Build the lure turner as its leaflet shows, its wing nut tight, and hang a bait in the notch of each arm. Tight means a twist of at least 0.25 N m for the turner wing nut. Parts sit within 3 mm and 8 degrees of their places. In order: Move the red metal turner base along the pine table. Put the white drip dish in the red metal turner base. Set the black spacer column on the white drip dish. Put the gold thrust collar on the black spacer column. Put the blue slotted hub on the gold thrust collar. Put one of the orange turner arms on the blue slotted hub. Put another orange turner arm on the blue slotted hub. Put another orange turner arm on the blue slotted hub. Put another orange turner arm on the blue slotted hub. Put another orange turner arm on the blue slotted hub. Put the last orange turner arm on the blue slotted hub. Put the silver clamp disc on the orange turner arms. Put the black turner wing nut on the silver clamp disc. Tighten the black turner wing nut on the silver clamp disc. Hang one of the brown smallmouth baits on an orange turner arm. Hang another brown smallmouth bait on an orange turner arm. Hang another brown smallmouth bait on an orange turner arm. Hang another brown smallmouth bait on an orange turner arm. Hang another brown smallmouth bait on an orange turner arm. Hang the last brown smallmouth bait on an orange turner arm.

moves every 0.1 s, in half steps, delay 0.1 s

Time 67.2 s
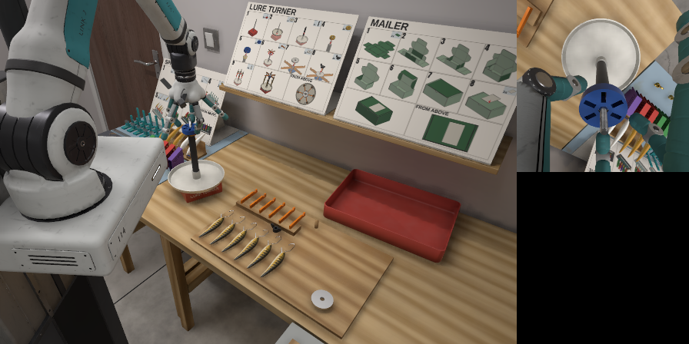C534 R449620503497600504439495579065t500459646i607465634m524533647r476533647l392465633e434493422

R507436490500498500500l497499498
R526460470501494498500
R548488448501492498500l496499496
R569516431500490500500
R584536425498488499500
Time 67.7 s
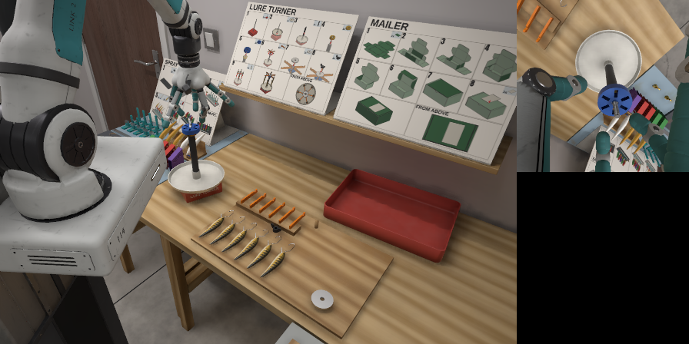C534 R459612493497600504435495575065t500459646i612463629m524533647r476533647l388464630e436488413

R591550428499488497500
R592558434499490497500
R591566442499494497500
R591570449499494497500
R592574453499494497500
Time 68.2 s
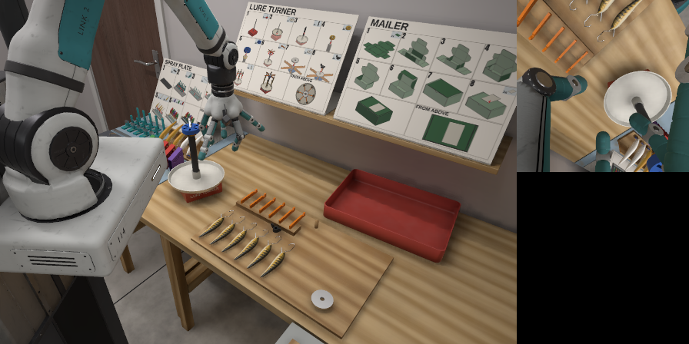C534 R483629476498600503428497570065t500459646i612463630m524533647r476533647l387463629e448492414

R591574455499496497500
R591574455499496497500
R591572455499496497500
R591572451499496497500
R592568447499494497500
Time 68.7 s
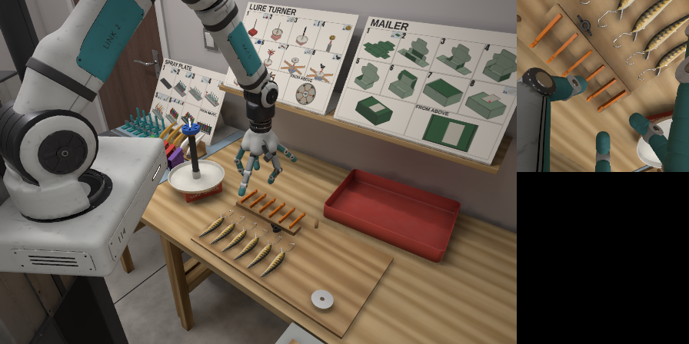C534 R508649463498600501425498566065t500459646i612463630m524533647r476533647l387463629e467505418

R590566446499494496500
R585562447499494496500
R570552457499496497500
R551540470
R526520485499498497500
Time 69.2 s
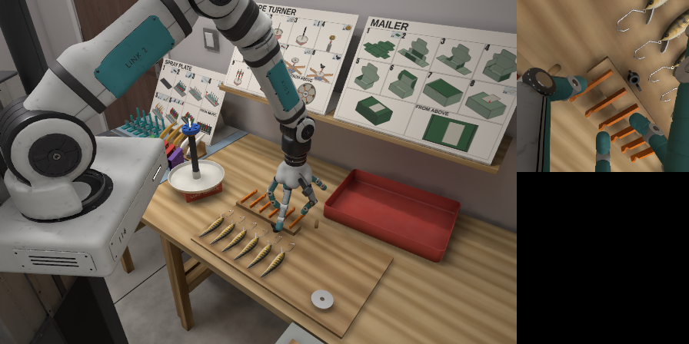C534 R529665451499600500422499563065t500459646i612463630m524533647r476533647l387463629e483518416

R506504494
R498496499501500498500
R498498499
hold
Rt500501500m499499500r501499500
Rt500504500m497496500r503496500
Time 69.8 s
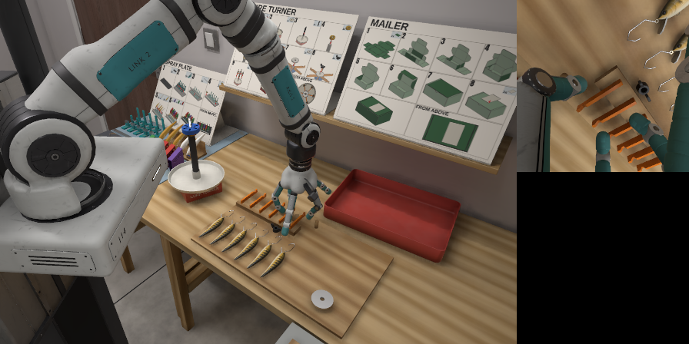C534 R531666451500600500422500563065t500459646i612463630m524533647r476533647l387463629e483519416

hold
Rt500504500m497496500r503496500
Rt500504500m497496500r503496500
Rt500504500m497496500r503496500
Rt500504500m497496500r503496500
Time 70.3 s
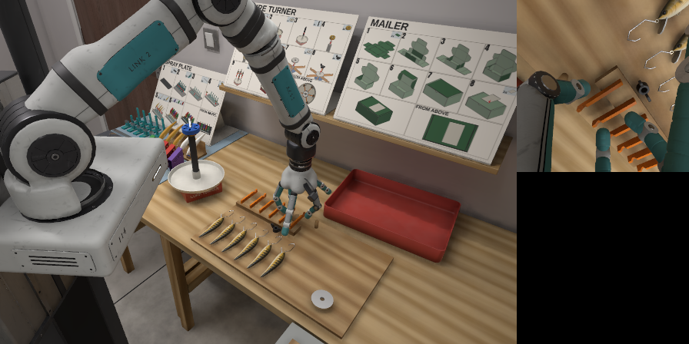C534 R530666451500600500422500563051t500466646i612463630m520527647r481527647l387463629e483519416

Rt500504500m497496500r503496500
Rt500504500m497496500r503496500
Rt500504500m497496500r503496500
Rt500504500m497496500r503496500
Rt500504500m497496500r503496500
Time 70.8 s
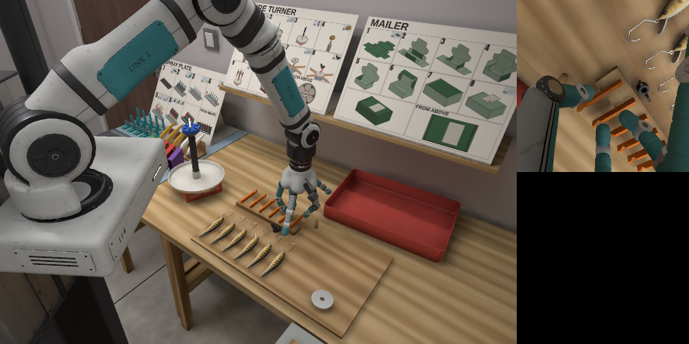C534 R530666451500600500422500563037t500472646i612463630m515521647r485521647l387463629e483519416

Rt500504500m497496500r503496500
Rt500504500m497496500r503496500
R498500499503502499500t500504500m497495500r503496500
R497518497508500494500t500504501m496495500r503495500
R495534494511500491500t500504501m496495500r503495500
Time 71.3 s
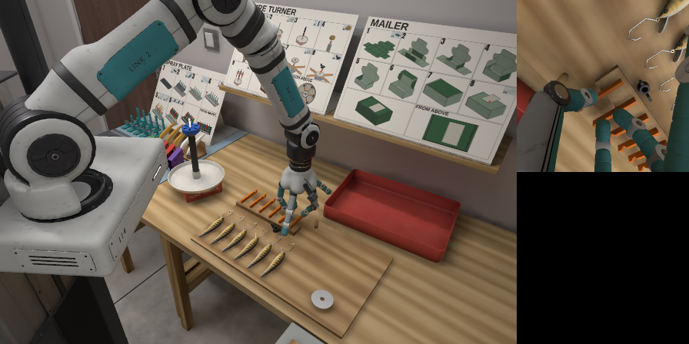C534 R531667451502600503422500563023t500478647i612463630m511515647r489515647l387463629e484519416

R495542494509500492500t500505500m496495500r503495500
R497540497506500495500t500506499m496495499r504495499
R497524497t500506499m496495499r504495499
R499506497t500505500m496495500r504495500
Rt500504500m496495500r503496500
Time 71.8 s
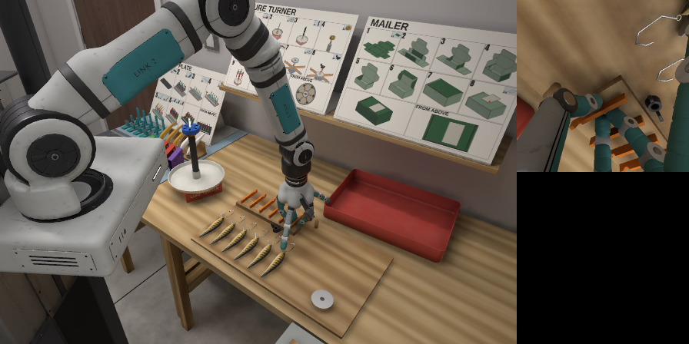C534 R530676451505600507422500563008t500487646i612463630m507509647r493509647l387463629e486524417

Rt500505500m500500499r505495501
Rt500505500r505494501
Rt500501500m497497498r505495500
Rt500505496i499500501m493491496r506492492l502501502
Rt500511492i496501503m490486492r510486487l505502505
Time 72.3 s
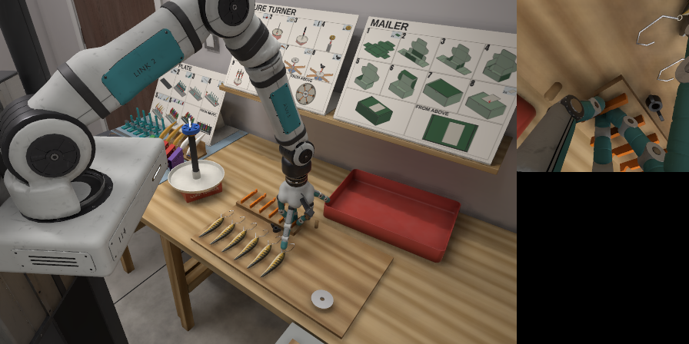C534 R530675451505600507422500563004t500490647i612463630m507508648r494507651l387463629e486524417

Rt500515489i493502506m488484488r512485484l506502505
R499496497t500515490i494502505m489486489r512486486l506502505
R501482498t500514491i494502505r512487488l506502505
R501468498i494502505l506502505
R498458499i494502504l506502505
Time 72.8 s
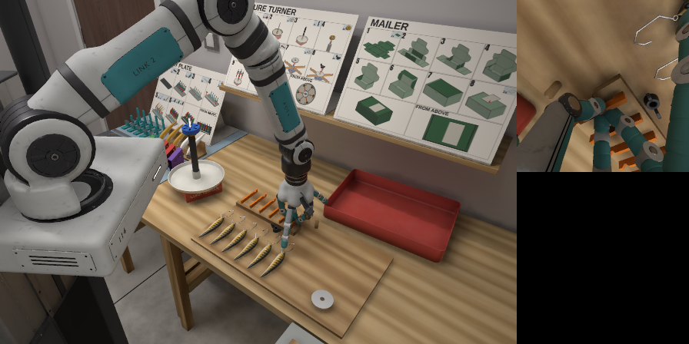C534 R530673450505600507422500563002t500491646i604466637m505506647r494506648l395466636e485522416

R491454503500498500500i494502504l506502504
R471448520500492500500l506502504
R448444538500486500500i495502503l505501503
R427446555500482500500l505501503
R413448563500478500500
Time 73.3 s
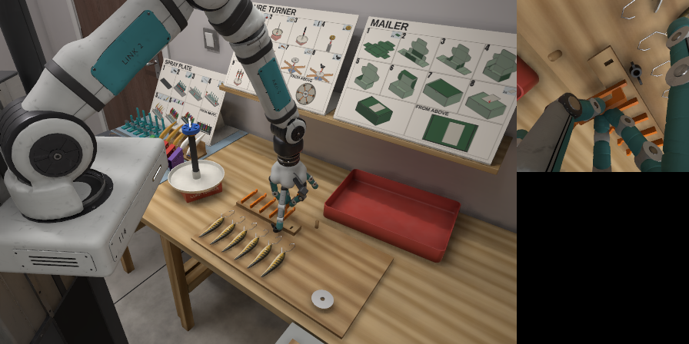C534 R520659458505600508417500556001t500491645i596469642m505506647r494506648l403468642e475511417

R406452567500474500500i497501502r511487489l503501502
R404454567500472500500
R404456567499472502500
R404456567499472502500
R406452567500470500500
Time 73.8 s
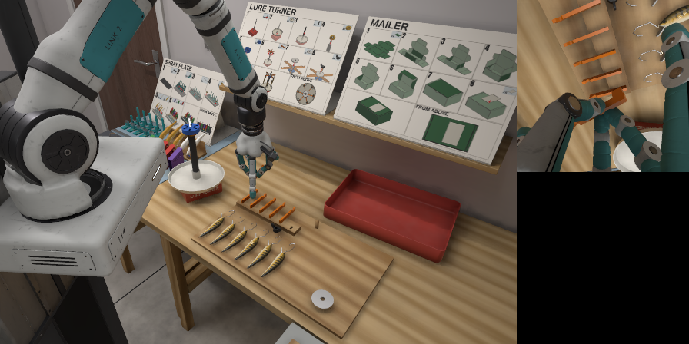C534 R495647477503600508406501533001t500491645i593470644m505506647r494506648l406469644e458502423

R410446568502470501500
R416438568501472503500
R422432568501474503500
R431424569499478502500
R437418568499482502500i501500499m489486489r511488490
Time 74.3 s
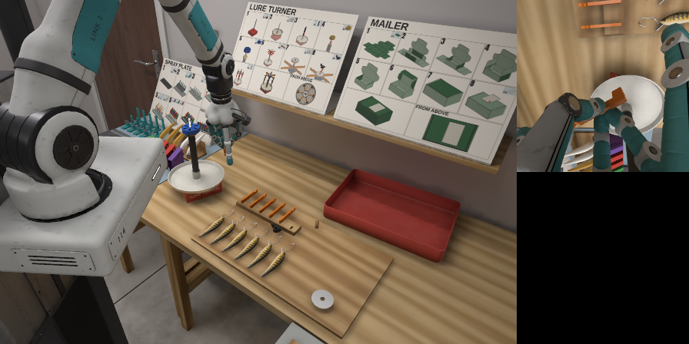C534 R473630497501600508400500508001t500491645i593470644m505506647r494506648l406469644e444497423

R439414569502486501500
R437420562502490501500
R432442550499492502500i498501501m488486489
R429470534
R436500516500498500500
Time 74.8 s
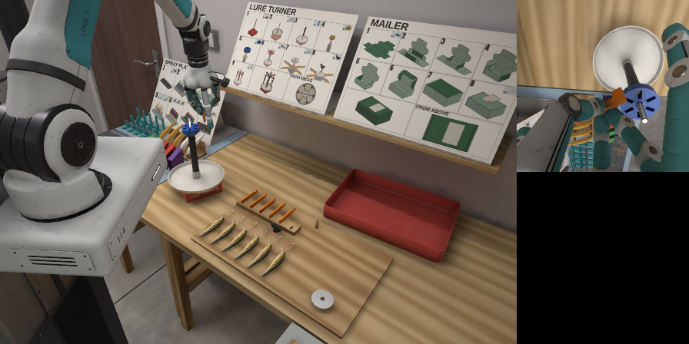C534 R456614512500600508400500499001t500491645i592470644m505506647r494506648l406469644e435495424

R448518501
R470516495
R491504495
hold
hold
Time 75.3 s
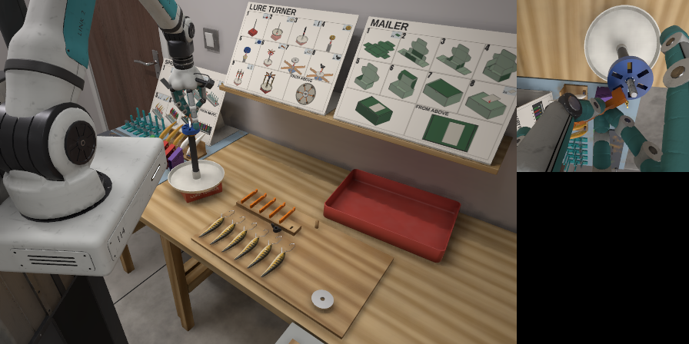C534 R449616513500600509400500499001t500491645i591471645m505506647r494506648l406469644e433495425

R503500499496496505500
R502502501493494508500
R502504501491494510500
R503504499489494507500
hold
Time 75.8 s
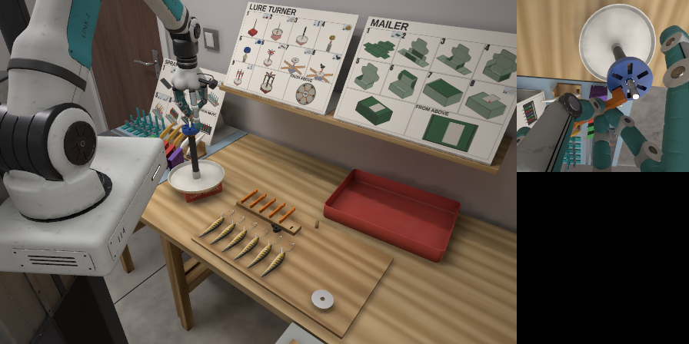C534 R449617513494600502400494495001t500491645i591471645m505506647r494506648l406469644e435498428

R499502497t499514491i498500500m488485488r511489490
R497504497
R496506499
R498504499
R501504498
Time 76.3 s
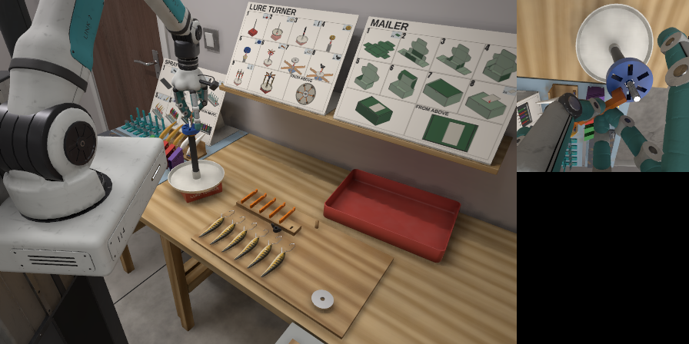C534 R448619513494600501400494494002t500491645i589471645m505506647r494506648l406469644e435499429

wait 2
Rt499514491r511489491
Rt499514491
Rt499514491
R499504497t499514491m487485487r512486489
R499510497t499514491
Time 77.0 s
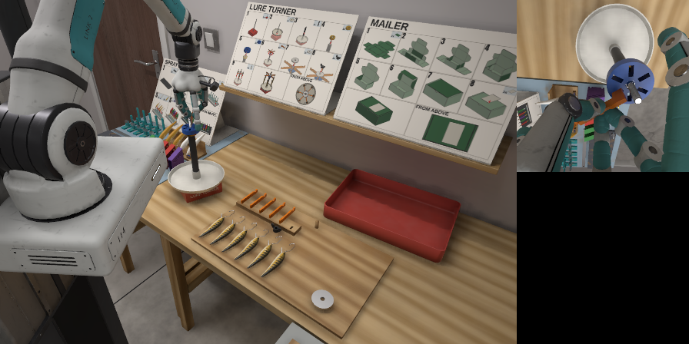C534 R449619513494600501400494494002t500491645i589471645m505506647r494506648l406469644e435499429

R501512498t499514491
R501510498498500499500t499514491m488485488r512487489
Rt499514492
Rt499514492
Rt499514492
